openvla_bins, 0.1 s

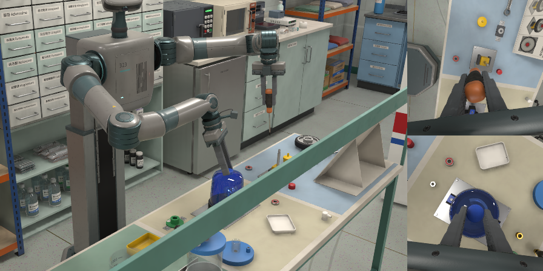R 86 124 1940, 30 91 27, -29 36 -89, 34. L 271 -139 2198, 6 94 34, 95 6 -31, 29. Base. Camera 1020, 3 -92 -38

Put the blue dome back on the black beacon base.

128 128 128 127 128 128 116 128 128 128 128 128 128 38 128 128 128
